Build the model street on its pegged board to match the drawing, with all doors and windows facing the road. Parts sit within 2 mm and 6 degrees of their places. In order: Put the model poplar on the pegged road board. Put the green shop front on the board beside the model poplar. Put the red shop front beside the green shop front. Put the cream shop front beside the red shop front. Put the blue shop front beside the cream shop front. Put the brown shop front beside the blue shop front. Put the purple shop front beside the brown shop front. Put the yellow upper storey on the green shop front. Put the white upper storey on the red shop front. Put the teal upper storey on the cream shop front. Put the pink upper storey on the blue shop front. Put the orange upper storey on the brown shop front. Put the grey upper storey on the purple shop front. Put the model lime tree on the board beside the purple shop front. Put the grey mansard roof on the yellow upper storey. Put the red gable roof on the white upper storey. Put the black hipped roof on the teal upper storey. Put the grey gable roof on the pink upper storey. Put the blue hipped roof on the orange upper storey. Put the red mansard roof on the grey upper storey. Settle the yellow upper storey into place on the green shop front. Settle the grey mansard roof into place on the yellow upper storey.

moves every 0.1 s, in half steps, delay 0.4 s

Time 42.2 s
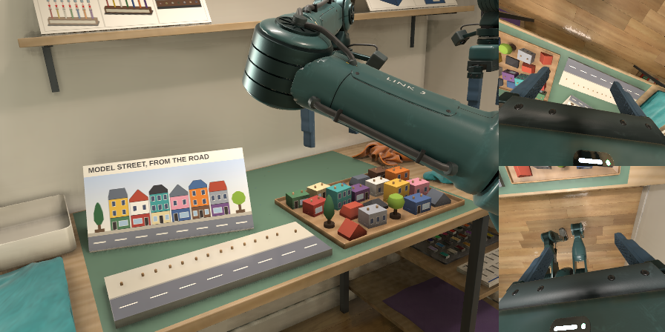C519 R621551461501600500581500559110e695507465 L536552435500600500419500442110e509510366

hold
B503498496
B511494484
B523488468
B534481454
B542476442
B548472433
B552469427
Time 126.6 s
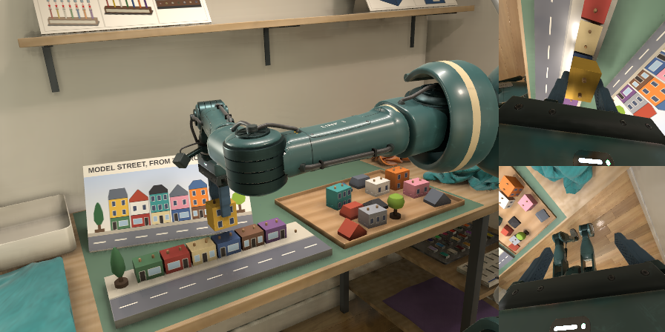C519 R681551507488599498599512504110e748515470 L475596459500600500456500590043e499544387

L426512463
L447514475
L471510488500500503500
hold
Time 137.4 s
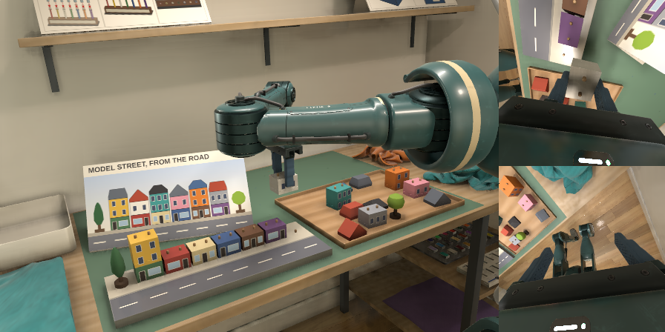C519 R681551507488599498599512504110e748515470 L513592486500600500456500590043e494539413

L401492435500502500500e515522453
L404492435
L404498435
L404512435
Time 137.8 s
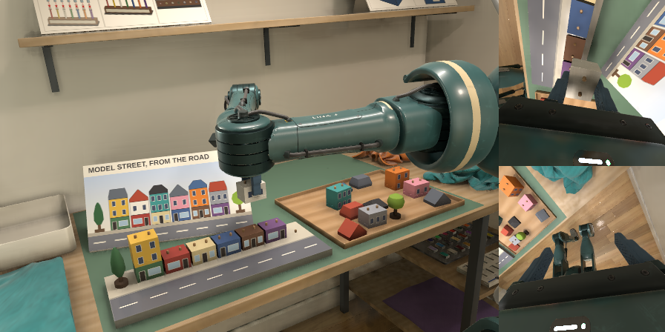C519 R681551507488599498599512504110e748515470 L493590473500600500457500590043e496542398

L413534446500502503500
L429554458
L451562471
L470554484498500501500
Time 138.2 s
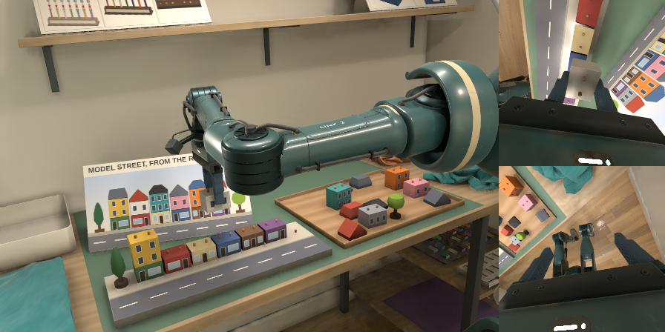C519 R681551507488599498599512504110e748515470 L472589459501600501458500591043e498545389

L488532495
hold
hold
hold
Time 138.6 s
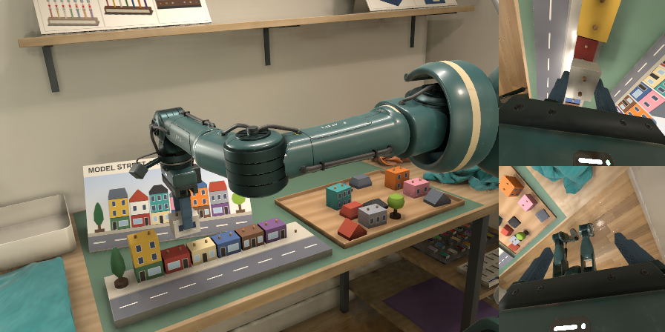C519 R681551507488599498599512504110e748515470 L457599450500600501458500591043e499545387

hold
L489502494
L478504487503498500500
L477504488
L484502490
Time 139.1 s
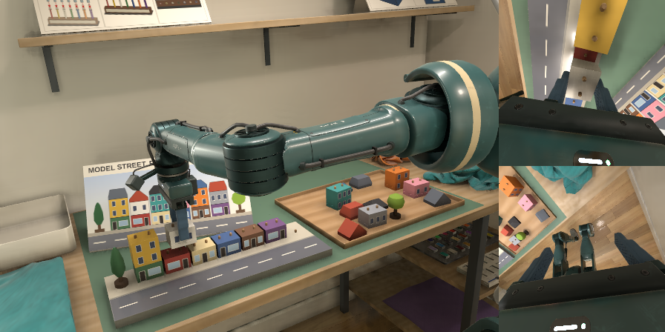C519 R681551507488599498599512504110e748515470 L456603449499600500458500591043e499545388

L492508497
L496514498
L500520500
L501520502e500510503
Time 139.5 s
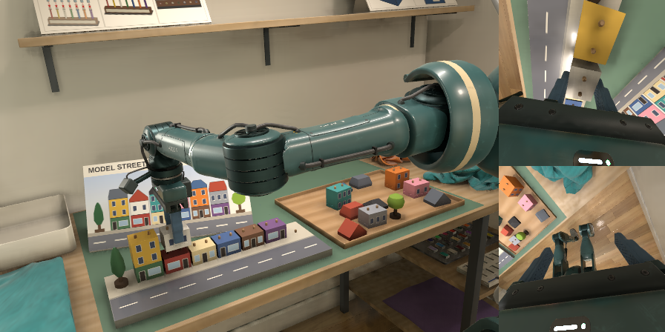C519 R681551507488599498599512504110e748515470 L452603448500600501458499591043e499545388

L501514502e502506499
Le500502500
hold
hold
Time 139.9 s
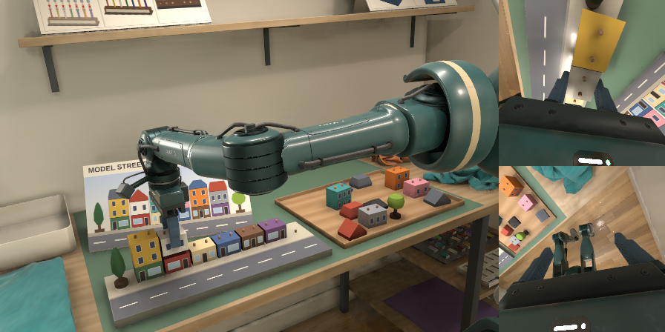C519 R681551507488599498599512504110e748515470 L451606447499600501458499591043e499544388

L500502500502500499512
hold
hold
hold
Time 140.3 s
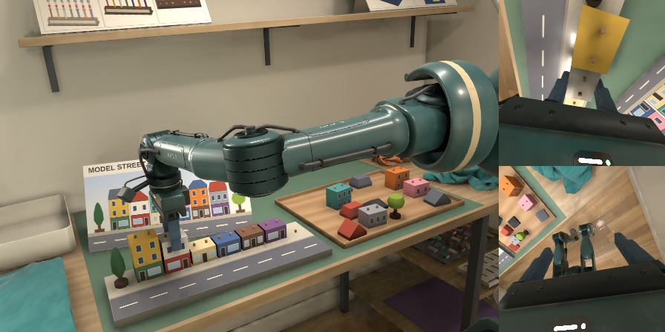C519 R681551507488599498599512504110e748515470 L451607447499600501458499591043e499545388

L500496500
L500474500
L504448502
L524434519
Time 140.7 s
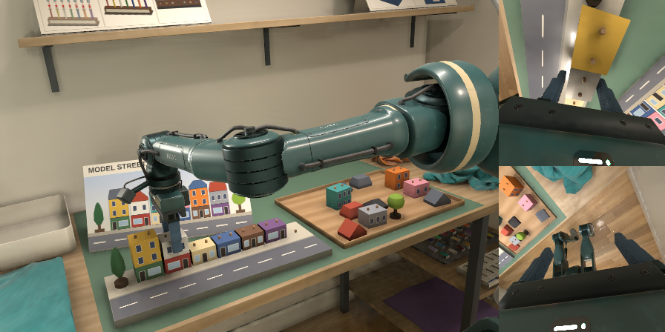C519 R681551507488599498599512504110e748515470 L451608447500600502458498591055e499545388

L549438535500498500500
L574460552
L588482562499496498500
L596496568499496498500
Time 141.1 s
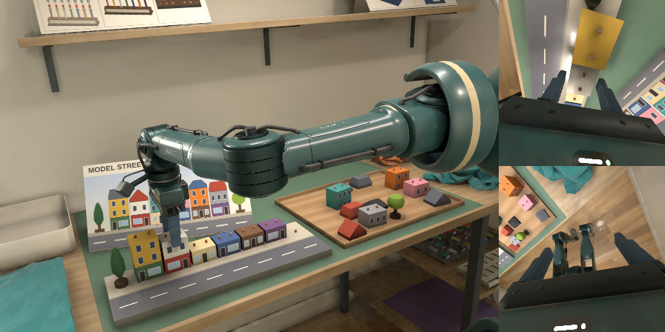C519 R681551507488599498599512504110e748515470 L452602447500600502458498591055e499545388

L597498569499496498500
L596498568500496500500
L596498568500496500500
L597500567
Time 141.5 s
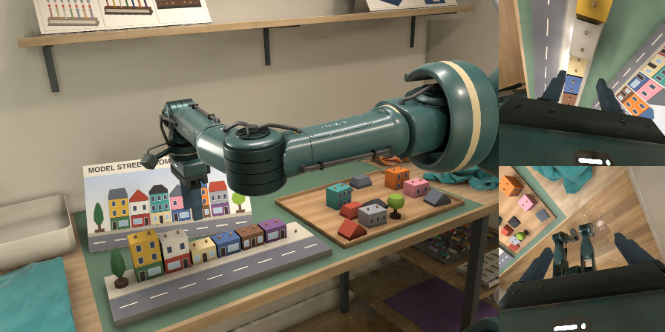C519 R681551507488599498599512504110e748515470 L465593457500600502456498590055e499544388

L597498567500496497500
L596498568500494497500
L597498569500494500500
Re502500499 L597498567500496500500e497480582
